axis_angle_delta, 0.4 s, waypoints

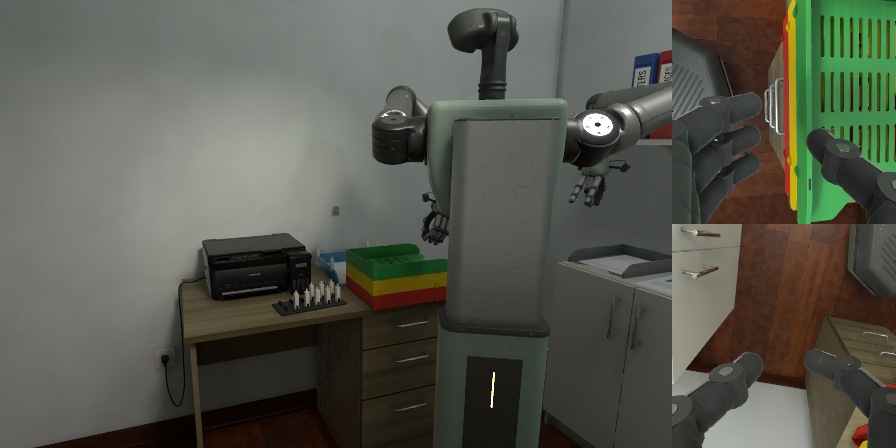R 451 -420 380, 1 0 -100, -71 70 -1, 27, tips 0 -23 145, 23 101 131, 0 22 146, -23 103 129. L 387 116 260, -6 42 -91, 90 41 13, 31, tips 0 25 145, 23 -23 146, 0 -24 147, -23 -23 146. Base. Camera -1069 201 582, 97 16 -19, 16 -99 -1

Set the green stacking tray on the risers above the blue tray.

right position: 0.0 0.0 0.0; gripper: 2.7; thumb: 0.0 0.0 0.0; index: 0.0 0.2 -0.2; middle: 0.0 0.0 0.0; ring: 0.0 -0.1 0.0
left position: 3.1 3.3 2.0; rotation: 0.55 -0.75 0.36 15.5; gripper: 3.0; thumb: 0.0 0.0 0.0; index: 0.0 0.0 0.0; middle: 0.0 0.0 0.0; ring: 0.0 0.0 0.0
base: 0.0 0.0 0.0
